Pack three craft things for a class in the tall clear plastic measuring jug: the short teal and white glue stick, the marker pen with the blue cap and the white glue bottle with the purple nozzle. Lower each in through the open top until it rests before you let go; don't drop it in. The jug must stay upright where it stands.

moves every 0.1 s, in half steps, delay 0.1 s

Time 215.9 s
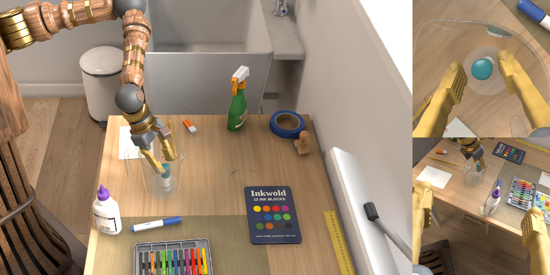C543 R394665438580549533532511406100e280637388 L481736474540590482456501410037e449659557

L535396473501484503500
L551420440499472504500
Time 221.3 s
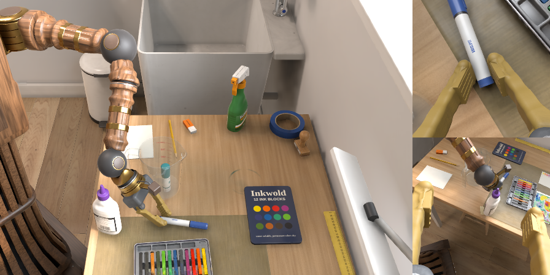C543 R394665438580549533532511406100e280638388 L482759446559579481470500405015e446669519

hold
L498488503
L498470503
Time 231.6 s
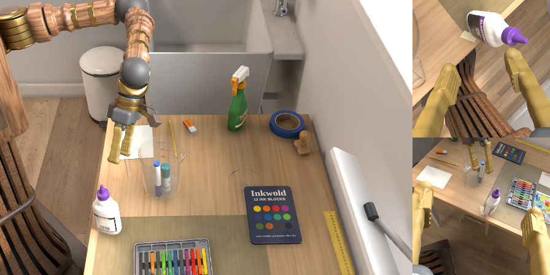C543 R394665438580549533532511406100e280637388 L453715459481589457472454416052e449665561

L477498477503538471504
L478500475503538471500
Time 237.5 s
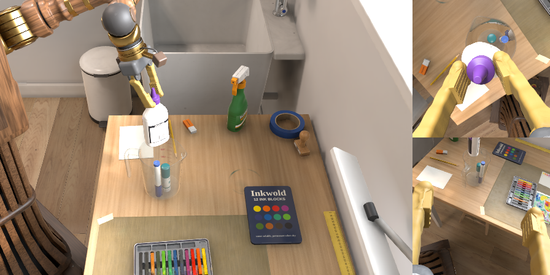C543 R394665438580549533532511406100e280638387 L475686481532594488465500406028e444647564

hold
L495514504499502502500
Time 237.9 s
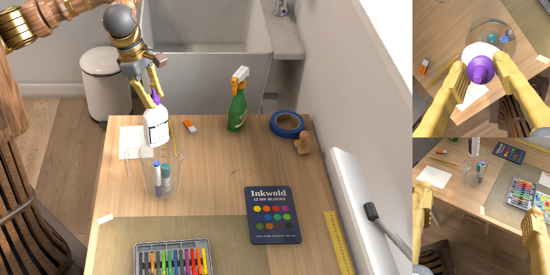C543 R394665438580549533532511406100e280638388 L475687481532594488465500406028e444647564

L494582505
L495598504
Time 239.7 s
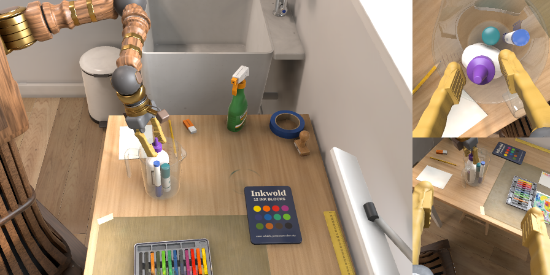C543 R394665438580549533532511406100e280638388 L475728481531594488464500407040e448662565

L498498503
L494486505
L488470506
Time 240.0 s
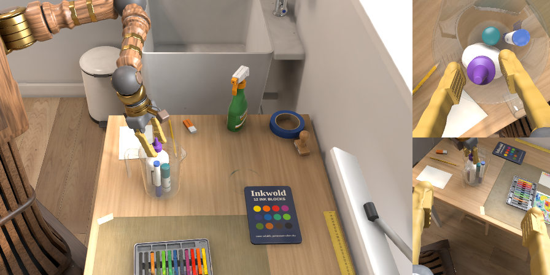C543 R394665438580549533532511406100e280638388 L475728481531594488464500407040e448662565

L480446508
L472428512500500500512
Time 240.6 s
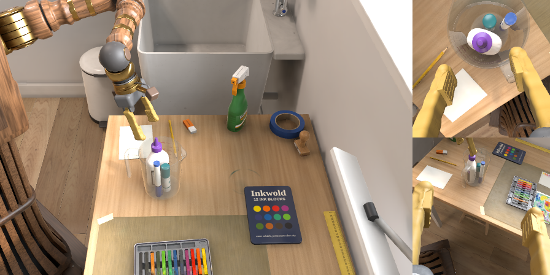C543 R394665438580549534532511406100e280638388 L468711485531594488464500407065e446657569

L454440531
L466456525
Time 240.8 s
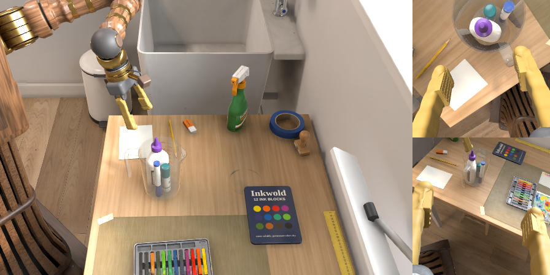C543 R394665438580549534532511406100e280638388 L464706488531594488464500407070e444655572

L480474515
hold
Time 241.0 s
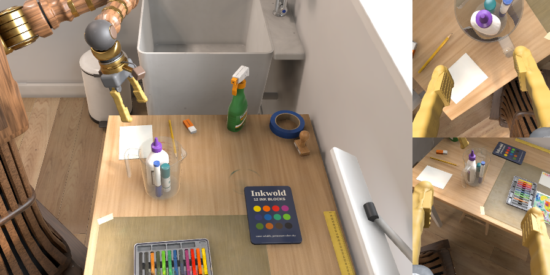C543 R394665438580549534532511406100e280638387 L461702490531594488464500407070e443654574

hold
hold
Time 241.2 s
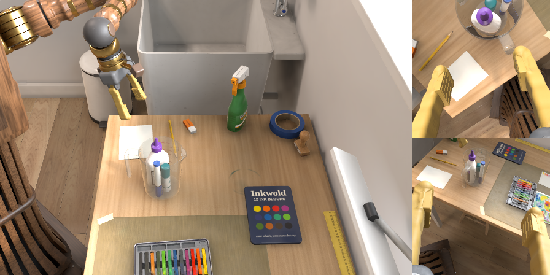C543 R394665438580549533532511406100e280638388 L460700491531594488464500407070e443654575

hold
hold
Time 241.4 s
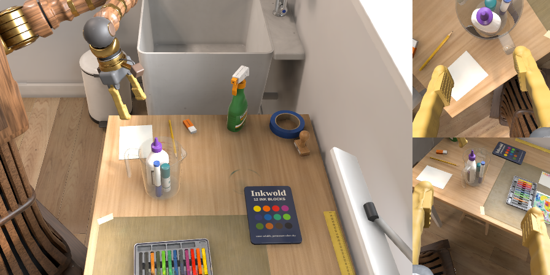C543 R394665438580549533532511406100e280638388 L460700491531594489464500407070e443654575

hold
hold
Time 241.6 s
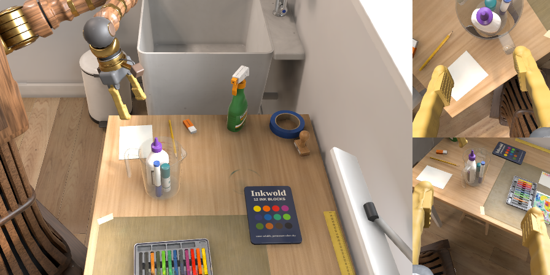C543 R394665438580549533532511406100e280638388 L460700491531594489464500407070e443654575

hold
hold
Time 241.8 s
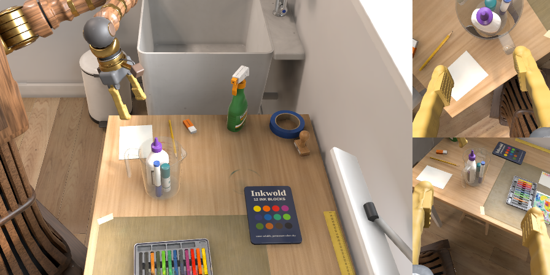C543 R394665438580549533532511406100e280638388 L460700491531594489464500407070e443654575

done
